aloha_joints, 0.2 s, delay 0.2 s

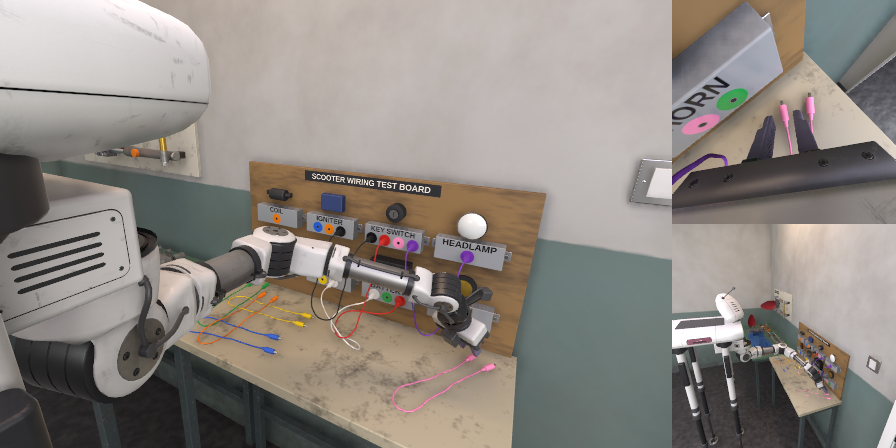R joints -14 86 101 85 -58 -56 -56, 855 -328 47, 51 -27 -82, -46 -89 0, 26. Torso joints 632. Base. Camera 84 -361 563, 84 44 -30, 47 -88 3
[-0.250, 1.499, 1.755, 1.488, -1.006, -0.978, -0.971, 0.24, 0.632, 0.000, 0.000, 0.000]

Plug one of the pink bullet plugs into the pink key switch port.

[-0.237, 1.485, 1.755, 1.455, -1.005, -0.965, -0.961, 0.24, 0.632, 0.000, 0.000, 0.000]
